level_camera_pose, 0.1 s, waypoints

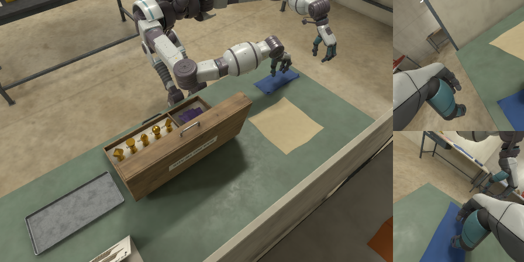R 431 994 1181, 1 100 -1, 82 -1 57, 45, tips 21 25 154, 30 91 155, 6 91 154. L 662 935 1229, 0 100 0, -59 0 81, 42, tips 21 -27 153, 30 -89 154, 6 -89 155. Base. Camera 1056, -3 79 61, 100 4 0
R608749545501600499582499557045t500500500i500500500m500500500 L666734557500600500441500581042t500500500i500500500m500500500 B500500500

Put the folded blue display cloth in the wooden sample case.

R608755545501600499583499556046t500501500i500499500m500499500 L666734557500600500441500581041m500501500
